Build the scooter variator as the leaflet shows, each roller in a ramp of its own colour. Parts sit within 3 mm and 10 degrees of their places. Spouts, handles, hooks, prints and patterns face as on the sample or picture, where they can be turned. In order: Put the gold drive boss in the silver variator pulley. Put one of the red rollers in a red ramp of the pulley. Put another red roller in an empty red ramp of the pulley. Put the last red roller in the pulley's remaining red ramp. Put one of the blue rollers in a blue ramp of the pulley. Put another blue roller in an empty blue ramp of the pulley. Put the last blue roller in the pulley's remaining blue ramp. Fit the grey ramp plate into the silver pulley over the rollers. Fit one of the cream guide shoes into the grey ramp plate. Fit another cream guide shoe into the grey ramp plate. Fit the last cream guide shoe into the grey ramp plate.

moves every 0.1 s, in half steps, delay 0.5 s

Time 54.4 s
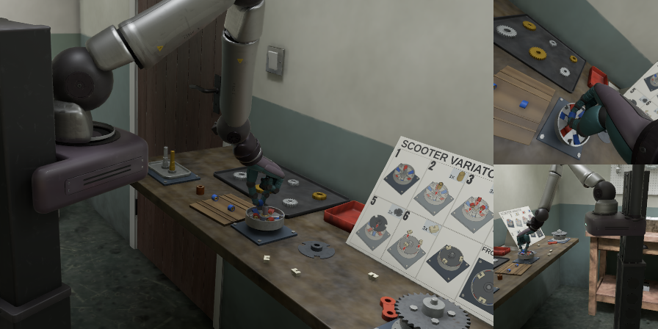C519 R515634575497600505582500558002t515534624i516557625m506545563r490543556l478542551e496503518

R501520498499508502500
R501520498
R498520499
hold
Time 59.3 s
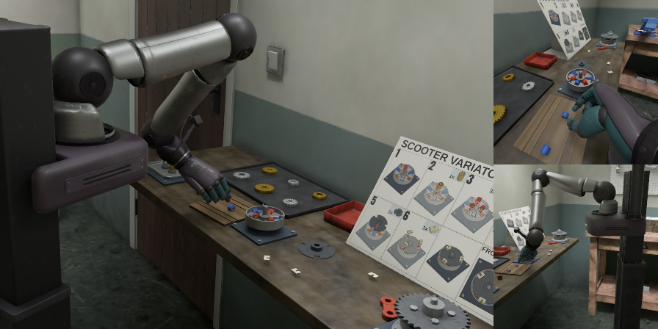C519 R491641591542582539569500427008t515531624i516563625m506543574r490540566l478539559e492534554

R510506502t500497500i499503500
R519512507
R528524511499498502500
R530532511i500501500
R523534507
R514530503
R506520500
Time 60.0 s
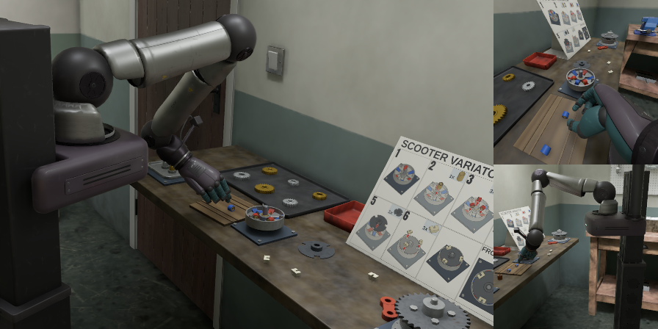C519 R491641591542582539569500427010t515529624i515565625m506543574r490540566l478539559e492534555

hold
hold
hold
hold
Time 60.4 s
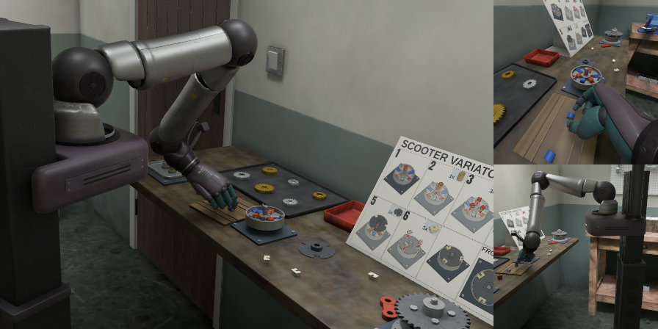C519 R495646593541582539569500428012t515528624i515566625m507543574r490540566l478539559e493537554

Rt500504500i500495500
hold
Rt500504500i500494500
Rt500503500i501494500
Rt500503500i501494500
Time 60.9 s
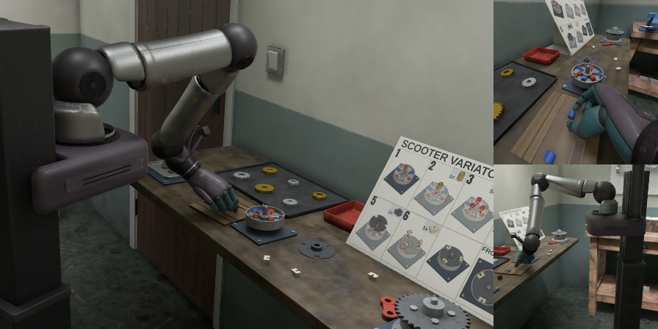C519 R496648593541582539569500428012t515528624i515566625m507543574r490540566l478539559e493539555

Rt500503500i501494500
Ri500496498
Rt501507498i501492497m500500498r500500498l501500498
R499496497t502512496i502490495m500500497r500500497
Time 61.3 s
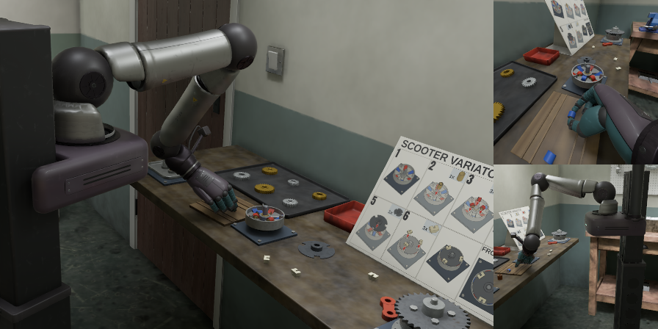C519 R496648593541582539569500428006t515532624i515561626m507543574r490540566l478539559e493539555

R499484497i502490496m500500497r500500497l501501497
R501464498500498500500t501512496i502489496m500500497r500500497e505476487
R504438495495494507500m500500497r500500497l501500498e509446469
R511416489489488513500t501511497i502488496m500500497r500500497l500500498e516418446
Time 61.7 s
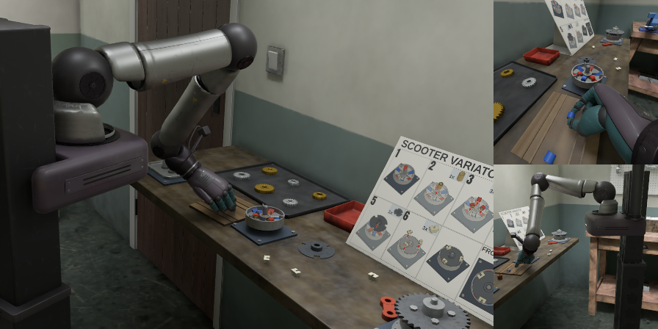C519 R496648593541582539569500428003t515532625i516557626m506543574r490540566l478539559e493539555

R523400472480482518500e519392420
R537396454472476524500m500500497r500501497l500500498
R551414434469474527500
R561438416467472526500m500500497r500501498l500501498
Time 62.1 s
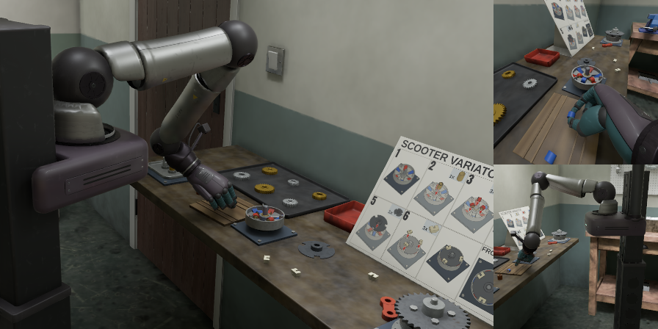C519 R496645594541582540570500428001t515534624i516557625m507543570r490540562l479540556e493537554

R567468406465472525500
R571492403463470525500m500501498r500501498l500501498
R567518408464472521500e516484423
R559538417470476518500e519506443
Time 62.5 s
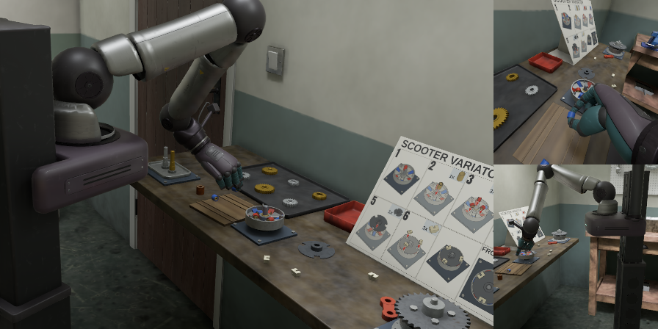C519 R499631589528590533576500435002t515534624i517557625m507544567r490541559l479540554e496522544

R541546441475482514500t502512496m500501499r499501499l500501500
R524546464482488508500
R511532483490492505500
hold
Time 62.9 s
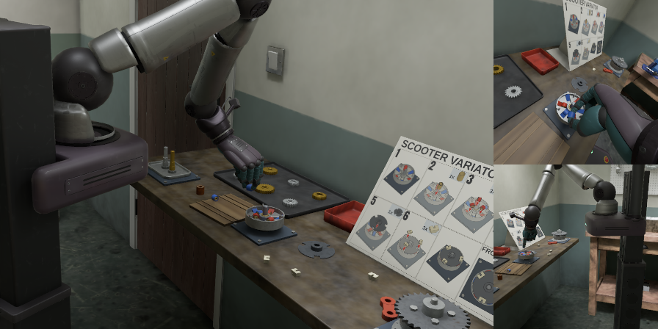C519 R509626574511598518585500448002t515534624i517557625m507544564r490542557l478541551e497509527

hold
hold
hold
hold
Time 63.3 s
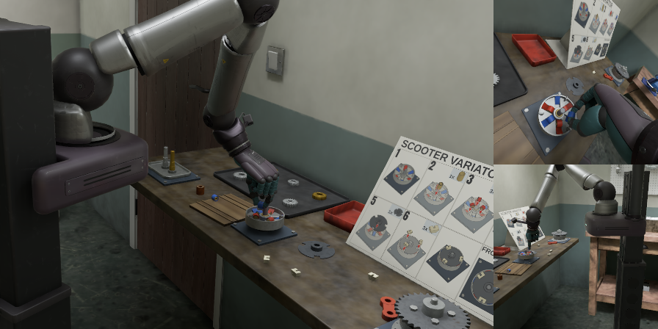C519 R515633565502600506590500456002t515534624i517557625m507545563r490543556l478542551e500511520

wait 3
R498508499499504497500
R498518499499510497500t503511497
R498526499499512497500
R498528499499510497500
R498526499
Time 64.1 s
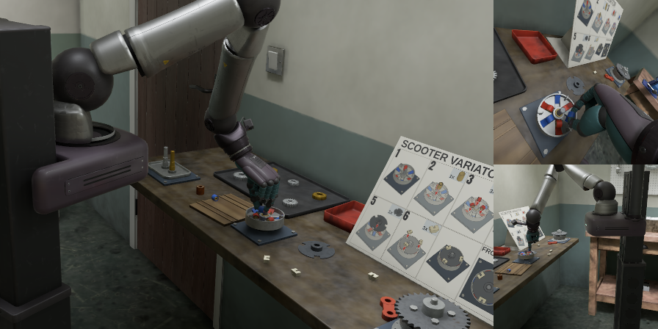C519 R516634565502600505590500457002t515534624i517557625m507546563r489543556l478542551e501512520

R497524497
R498516499
hold
hold
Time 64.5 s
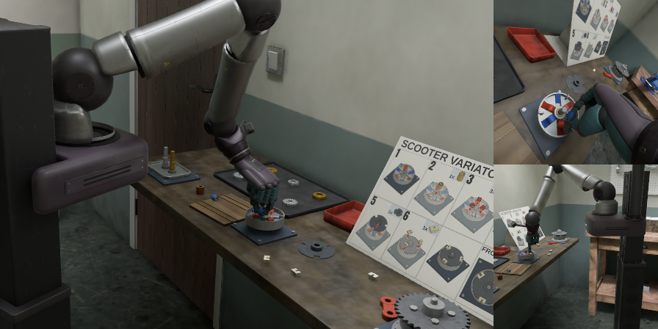C519 R516637565503600504589499454003t516534624i517557625m507546563r489543556l478542551e501515522

R498500499
hold
hold
Rt501506498i500494498
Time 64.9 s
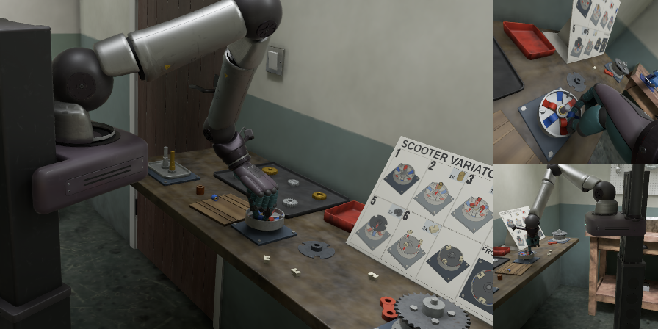C519 R516641564504600504588498452002t516534624i517557625m507546563r489543556l478542551e502518525

Rt499500500i500499500
Rt500498500i500502500
Rt500496500i500504500
Rt501497500
Rt501497500
hold
Rt501497501i500502500
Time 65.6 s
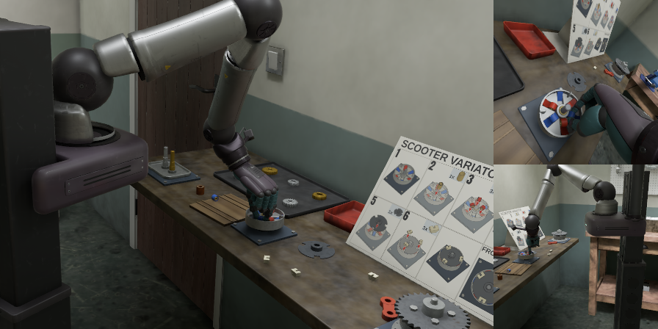C519 R516641565504600504588498452003t515533624i516557626m507546563r489543556l478542551e502518525

R498494499t502497501
R498482499t502496501
R497468503503502499500i500499500
R493456506505504498500i500499500
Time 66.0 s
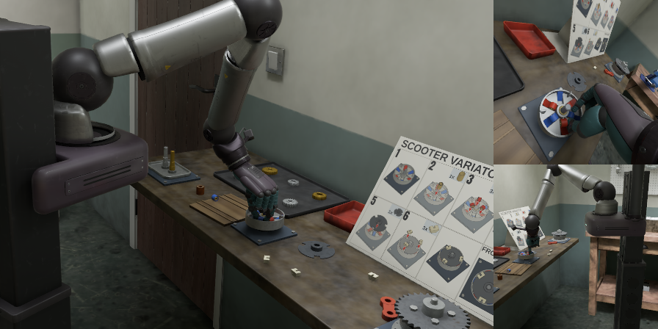C519 R516641564504600504588498452006t515531624i516560625m507546563r489543556l478542551e502518525

R480450520508510495500e488472498
R459452542514516492500t500502500i500502500m500500502r500499502l500499501e487482517
R440460563519522488500t499503500i499502500m500498506r500498506l501498505
R427472581525528484500t498503500m500499504r500499504l501499503
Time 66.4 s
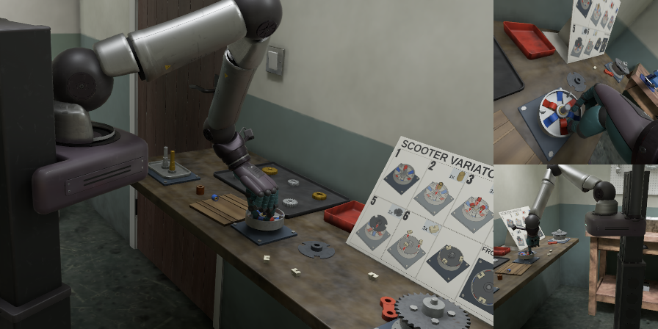C519 R516641564504600504588498452009t516530624i516562625m507545563r489543556l478542551e502518525

R420482588527532480500m500499506r500500503l501499505
R418492589527534480500t499500500m500500505r500499505l501499504
R416498588527532478500m499500505e469544599
R416504588526532478500l500500502e463552604
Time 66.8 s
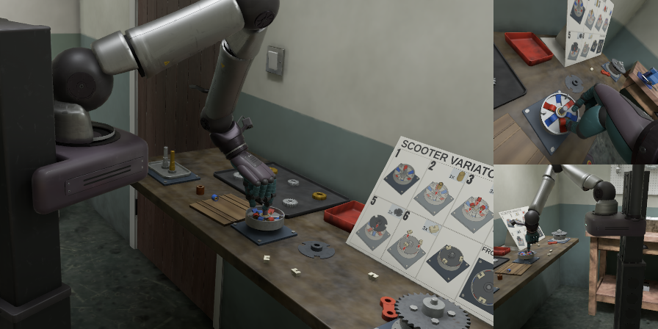C519 R514634566505600506586499449011t517527625i516561625m507545563r489543556l478542551e500513524

R416510588524532475500m500500502r500500502l500500501e455562609
R415518590522534474500
R419530585522532476500m500500501
R429542576519528477500
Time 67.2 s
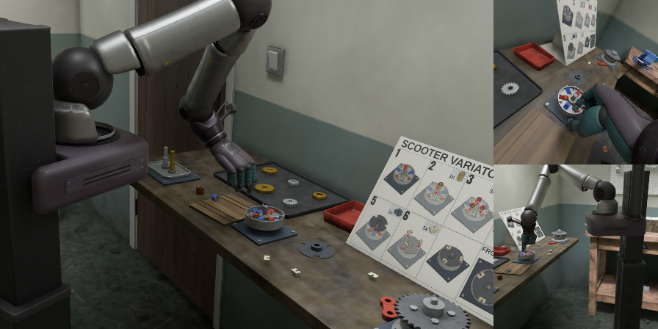C519 R502630581518597519576499435008t515530625i516564626m507544571r490541562l479540557e497515536

R447548557513522482500
R466548534509516486500
R483536517
R492522504504504495500
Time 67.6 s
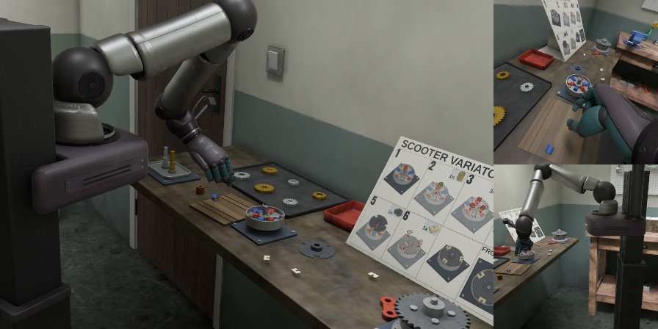C519 R490631596534590527563499422009t515530625i516564626m506544574r490540566l478539559e490524553

hold
hold
R501500498
hold
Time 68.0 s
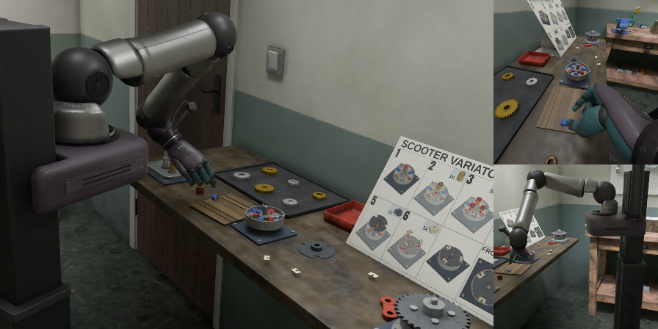C519 R481638607547584528552500414009t515530625i516564626m506544574r490540566l478539559e481536567

hold
hold
hold
R501498496
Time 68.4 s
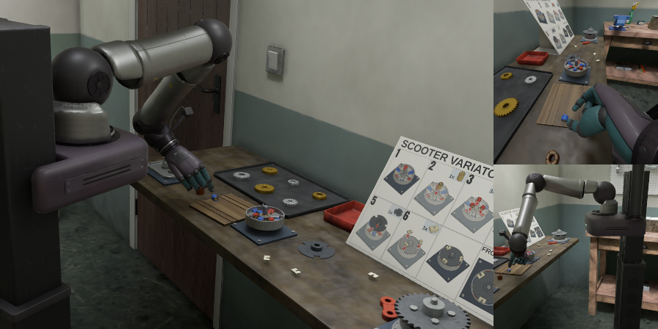C519 R480640607550582529550500414009t515530625i516564626m506544574r490540566l478539559e479539569

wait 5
R510506502500496500500t500498500i499503500
R517514506500492500500
R526526510502488501500t500498500
R527532512502486501500
R520534510502488501500
R511528504
R504520500
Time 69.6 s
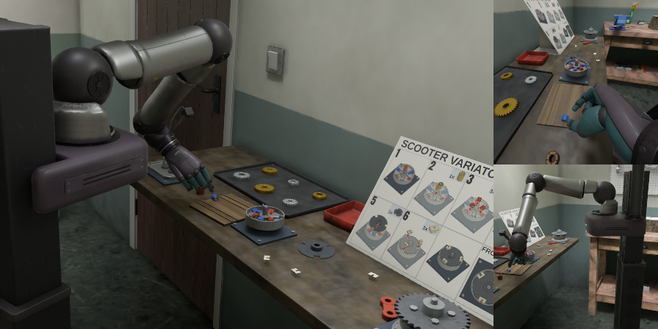C519 R480640607549582529551500414009t515530625i515564626m506544574r490540566l478539559e479539569

hold
hold
hold
hold
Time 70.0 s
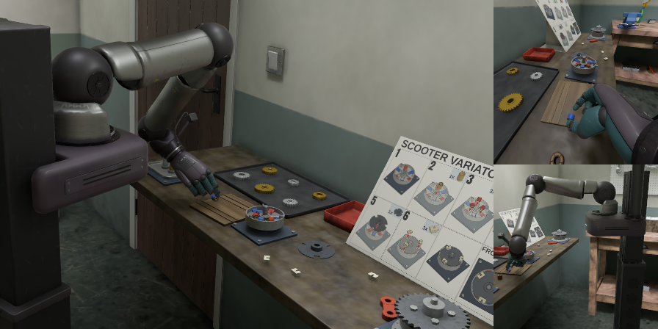C519 R484645610547582532556500417012t515528625i515566626m506544574r490540566l478539559e480541568

Rt500506500i500494500
hold
Rt500506500i501494500
Rt500505500i501494500
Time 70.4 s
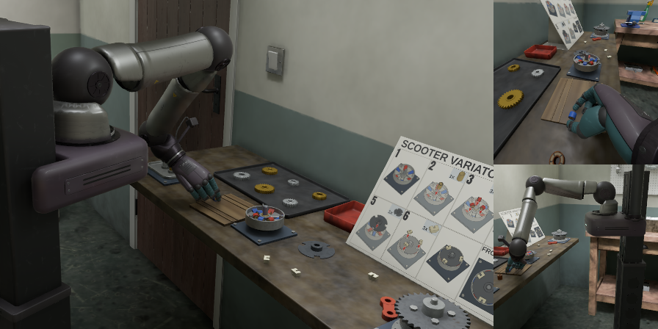C519 R485648610547582533557500418012t515528625i515566626m506544574r490540566l478539559e480543569

Rt500505500i501494500
Rt500503499i500496499
Rt501508497i501493497m500500498r500501498l500500499
Rt501512495i502489495m500500497r500500497l501500497
R501492498m500500497
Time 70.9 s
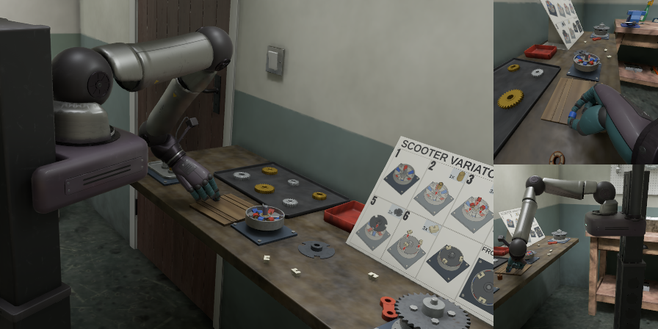C519 R485648610547582533557500418003t515534625i516560626m506544574r490540566l478539559e480543569

R501478498t501512496i502488496m500500497r500500497l501501497
R501456496499502502500m500500497r500500497
R504436495496506505500m500500497r500500497l500500498
R514418486494512511500m500500497r500500497l500500498e526444465
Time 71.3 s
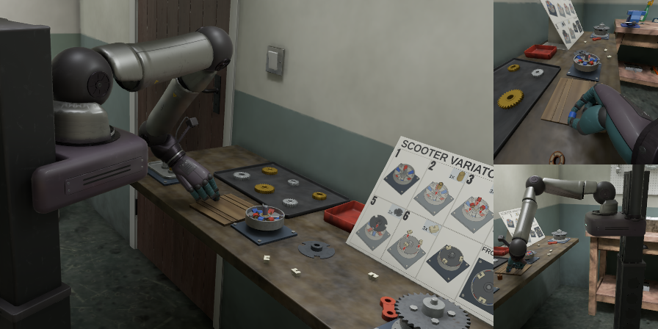C519 R485648610547582533557501418002t515535625i516558626m506544573r490540565l478539559e480543569

R529402473490518515500e539434446
R551402455488524521500m500500497r500501497l500501498
R570412434486528527500
R586434419484530530500m500500497l500501498
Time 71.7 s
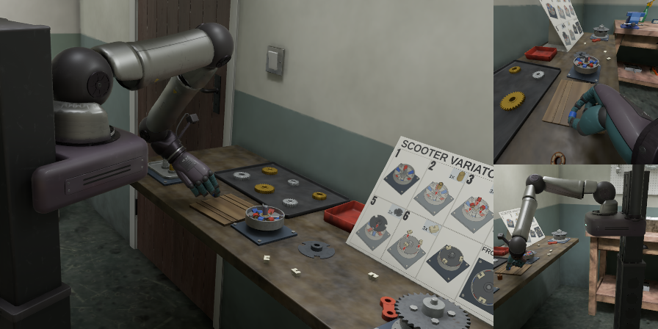C519 R485644610546582533557501418001t515535624i516558625m506544569r490540561l479540555e480540568

R594456409486532531500
R600476405488532532500m500501498r500501499
R602490404490534533500
R602502404490532533500e553508404
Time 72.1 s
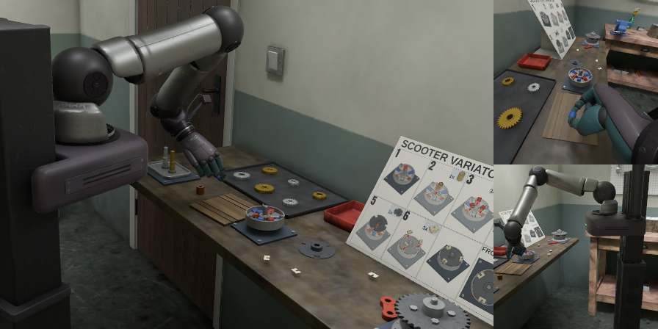C519 R489630605542588524549501413001t515535624i516558625m506544566r490541558l478541553e485531561

R600514403492532533500t502512497r500502499
R592530408493528529500
R578544423495524526500
R558552443497520520500
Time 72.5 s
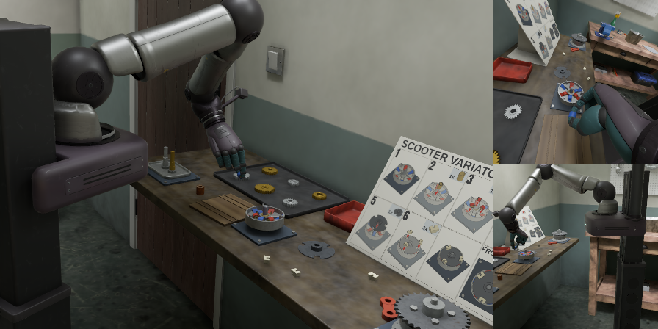C519 R503624591529595511533501406001t515535624i516558625m506545563r490541557l478541551e495523546

R535550464497514514500
R518538481499508508500
R505522491
R501510496
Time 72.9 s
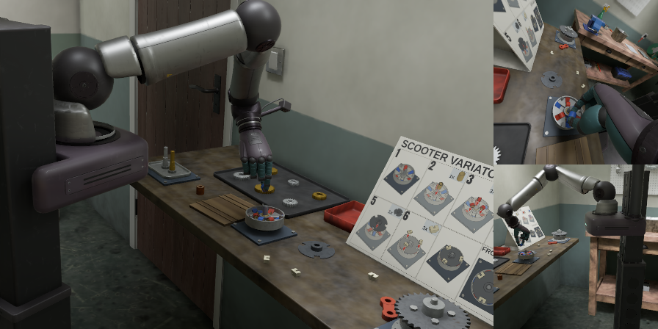C519 R519626577513599503516501401002t515535624i516558626m506545563r490543556l478541551e503525531

hold
hold
hold
hold
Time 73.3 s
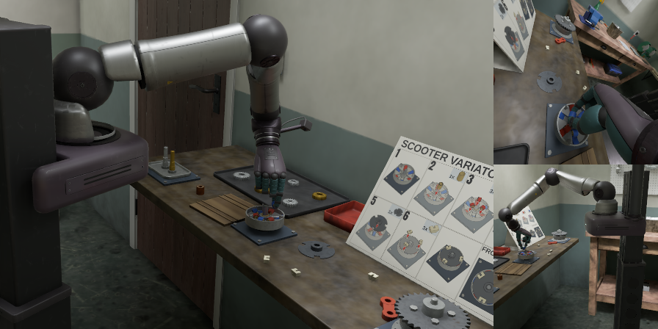C519 R524634571505600501509500400002t515535624i516558626m506545563r490543556l478541551e506531527

hold
R496498499
R496498500
hold
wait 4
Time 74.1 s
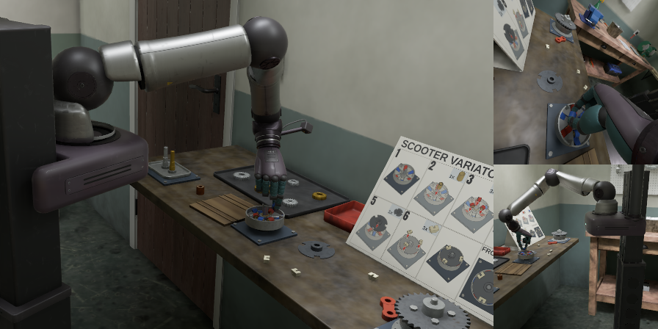C519 R524635571505600501509500400002t515535624i516558626m506545563r490543556l478541551e506532527

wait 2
R498510499497504501500
R498520499496506500500
R498526499496508500500
R498526499
R499522497
R499522497
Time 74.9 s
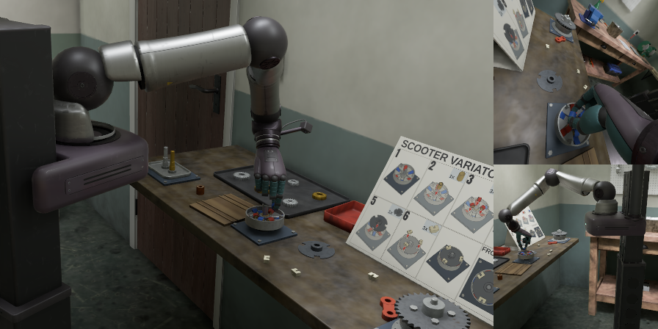C519 R524635571505600501509500400002t515535624i516558626m506545563r490543556l478541551e506532527

hold
hold
hold
hold
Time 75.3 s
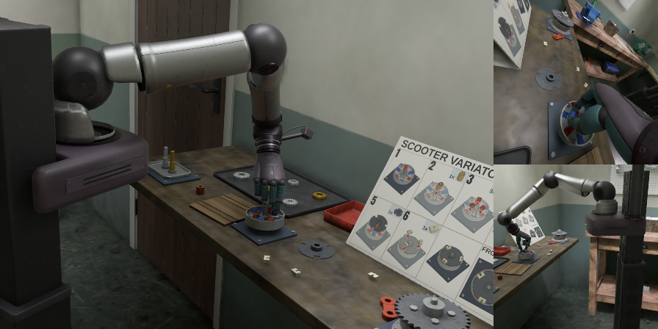C519 R524639571505600499505498400002t515535624i516558626m506545563r490543556l478541551e506536529

Rt501509497i501491497
Rt500503499i500497499
Rt500499500i500501500
Rt500497500i500503500
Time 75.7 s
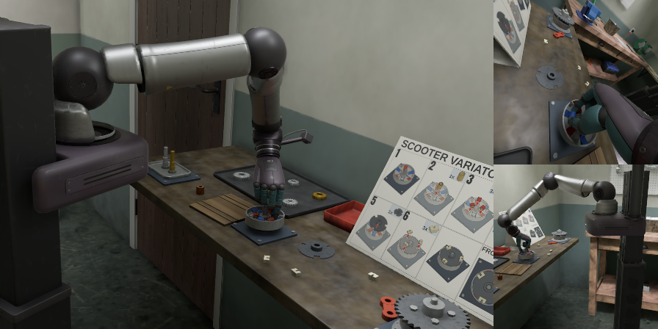C519 R524641571505600498505498400002t515535624i516558626m506545563r490543556l478541551e506538530

Rt500495500i500504500
hold
hold
Rt500498500
R498498499t500498500
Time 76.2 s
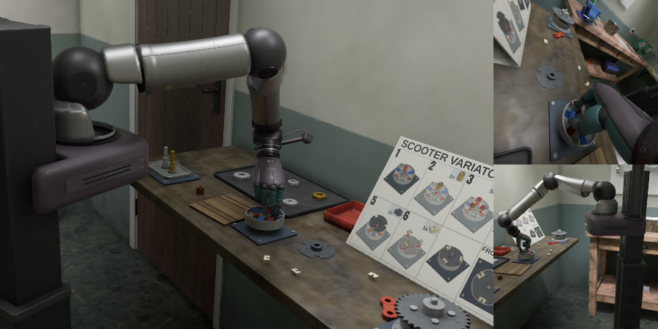C519 R524641571505600498505498400003t515534624i516560626m506545563r490543556l478541551e506538530

R498488499
R499476497
R502464494501496498500
R509456486501490498500t500501500m500500502r500499502l500499501
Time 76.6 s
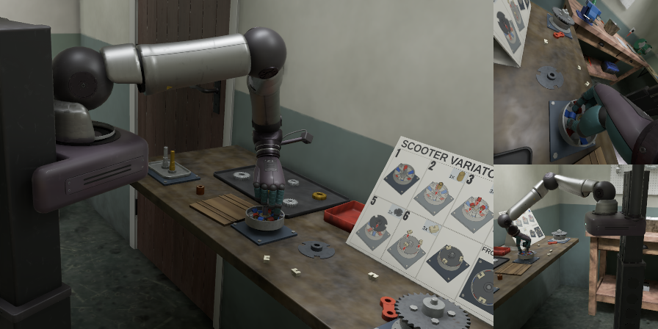C519 R524641571505600498505498400009t515531624i516563626m506545563r490543556l478541551e506538530

R522460474501480496500m500499506r500496503l501497503
R536466460503470493500m500499504r500499505l501498505
R548478447504462491500m500498505r500499504
R552484441504458491500t499500500m500499504r499501505l500500502e504462439
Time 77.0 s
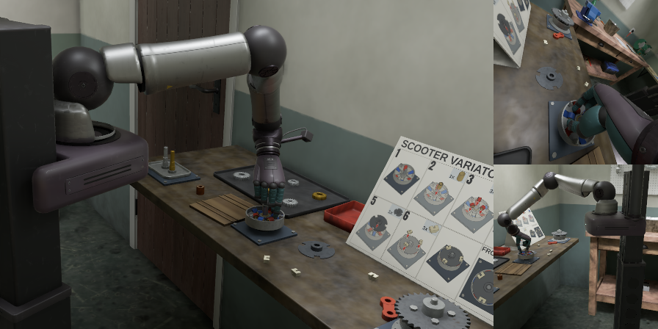C519 R524640571505600498505498400010t516529624i516563626m506545563r490543556l478541551e506537529

R554492437504456491500m500499504l500500502
R554500437504454489500r500500502
R555508437504454489500m500500502r500500502l501500502
R553518439506454489500
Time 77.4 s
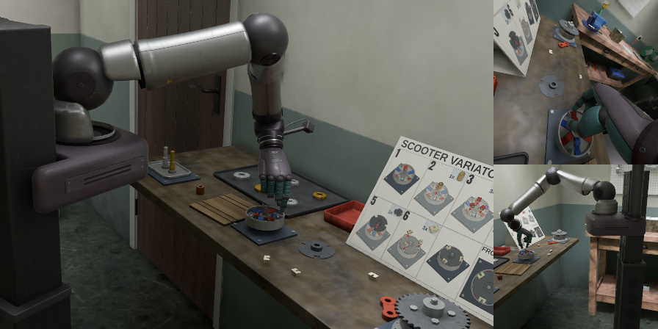C519 R528633567508600500516499401009t516530624i516564626m506544568r490541560l479539555e506530525

R548530447505458491500m500501502l500500502
R536540456507464494500r500499501
R523542472505472493500l500500501
R513538483504478495500
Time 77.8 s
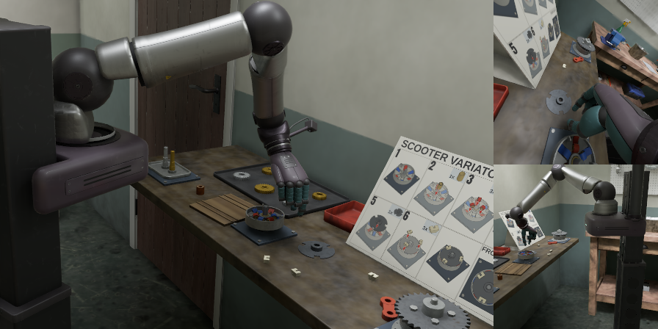C519 R536632559512599504536500407008t515530624i516564626m506543572r490541564l478539557e507524516

R504526491
hold
hold
hold
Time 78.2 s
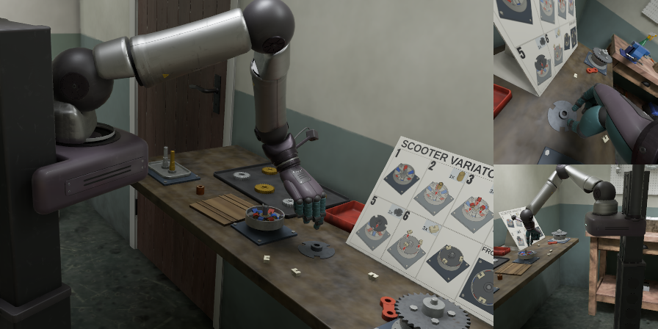C519 R545637550515598511558500419009t515530624i516564626m507543574r490541566l478539559e507522507

hold
hold
hold
hold
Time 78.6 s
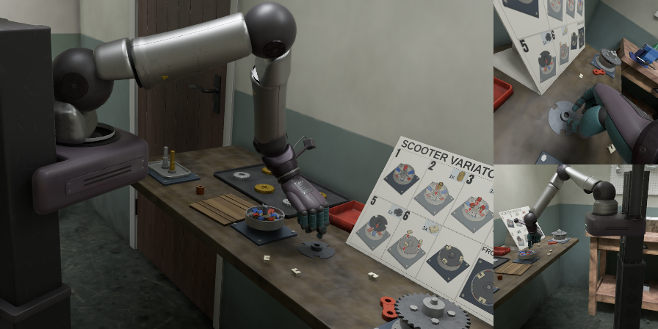C519 R546641548516598513565500424009t515530624i516564626m507544574r490540566l478539560e508524505

R502508501t500495500i499505499
R508520501
R513534500i499504500e510534502
R513540500
R509538499
R504532500
R500520500
hold
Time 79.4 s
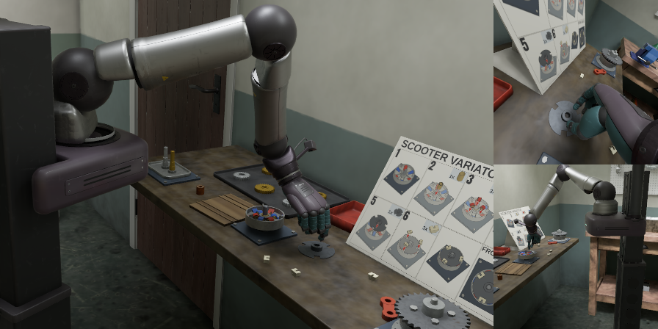C519 R547643549516598513564500424015t515526624i515568625m507544574r490540566l478539560e508525506

hold
R498502499
Ri500499500
hold
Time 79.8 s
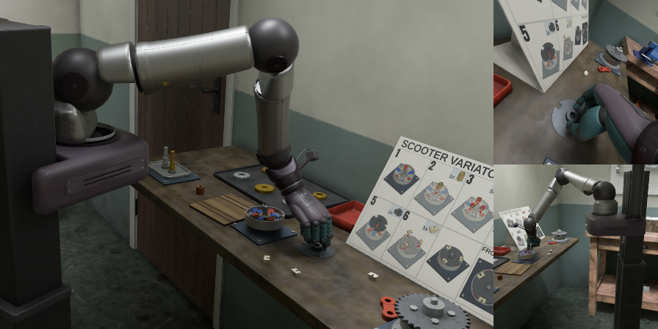C519 R548649549516598513564500424016t515525624i515569625m507544574r490540566l478539560e510531506

Rt500505500i500494500
hold
Ri500494500
Ri501495498
Rt501511497i502488496m500500498r500500498l501501498
Rt502518495i503482494m500500497r500500497
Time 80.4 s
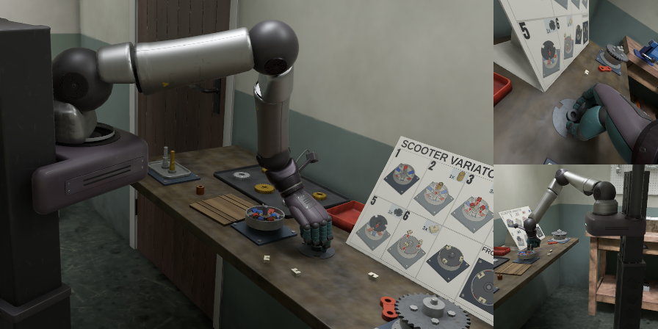C519 R549650549516598513564500424016t515525624i515568626m507544574r490540566l478539560e510532507

R498500499t502519494i503481494m500500497r500500497l501500497
R498490499i503480494m500500497r500500497l501500497
R496476499500502500500m500500497r500500497
R496454500500508500500t502515496i503483495m500500497r500500497l500500498
R493436502500518500500t501513496i502485495m500500497r500500497l500500498
R487420506500528500500t501511497i502487496m500500497l500500498
